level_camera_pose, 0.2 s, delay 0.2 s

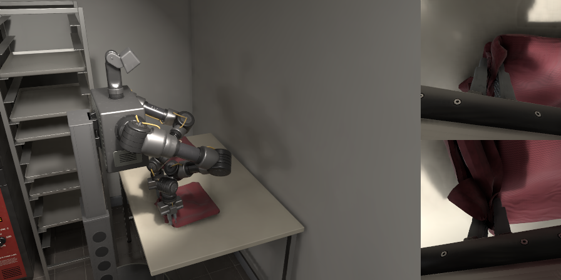R -175 1060 1324, 6 100 4, 89 -8 46, 10. L -256 1058 1522, 8 100 1, 97 -8 24, 12. Base. Camera 1079, 0 43 90, 100 -1 0
R456765581506600504589492546010 L436764630508600501597492524012 B500500500

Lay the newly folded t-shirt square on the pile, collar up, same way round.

R458762581506600503589493546005 L438762632507600502597493524006
